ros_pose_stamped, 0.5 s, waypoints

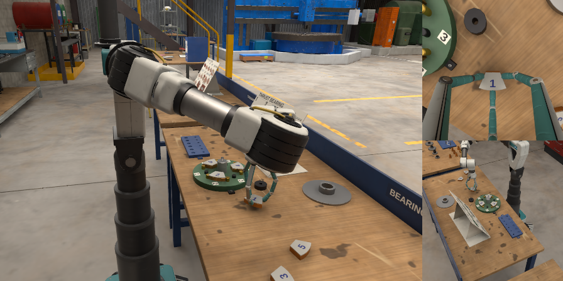R 403 -156 855, 0 0 -100, 18 -98 0, 44, tips 0 -29 199, 25 15 199, -23 13 199. Base. Camera -19 -991 1434, 28 89 -37, 96 -29 1
pose: {position: {x: 0.4027, y: -0.1557, z: 0.8551}, orientation: {x: -0.996, y: -0.091, z: 0.000, w: 0.001}}
gripper: {position: 0.0439}
thumb: {thumb_x: 0.0000, thumb_y: -0.0291, thumb_z: 0.1989}
index: {index_x: 0.0252, index_y: 0.0154, index_z: 0.1993}
middle: {middle_x: -0.0227, middle_y: 0.0134, middle_z: 0.1993}
base: {forward: 0.0000, left: 0.0000, turn_left: 0.000}

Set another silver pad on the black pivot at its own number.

pose: {position: {x: 0.3590, y: -0.0607, z: 0.9228}, orientation: {x: -0.998, y: 0.067, z: 0.001, w: 0.000}}
gripper: {position: 0.0292}
thumb: {thumb_x: 0.0000, thumb_y: -0.0139, thumb_z: 0.1951}
index: {index_x: 0.0055, index_y: 0.0031, index_z: 0.1935}
middle: {middle_x: -0.0045, middle_y: 0.0025, middle_z: 0.1935}
base: {forward: 0.0000, left: -0.0001, turn_left: 0.000}
